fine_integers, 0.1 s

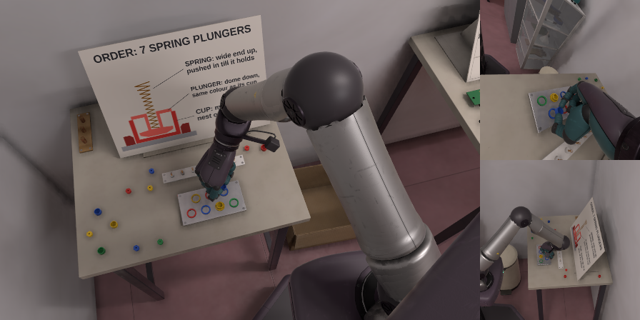R 374 298 32, 0 0 -100, -80 61 0, 5, tips 17 31 107, 18 59 109, 6 44 70, -10 41 63, -22 39 57. Base. Camera -7 271 898, 47 -3 -88, -10 -100 -2
37418,29756,3199,13949,-28136,-8,501,1745,3142,10678,1808,5912,10852,638,4375,7023,-961,4086,6263,-2167,3924,5672,0,0,0

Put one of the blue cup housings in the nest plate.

37374,29775,2522,13952,-28135,-11,340,1742,3216,10624,1823,5697,10765,636,4375,7012,-965,4095,6304,-2140,3921,5710,-21,-17,0
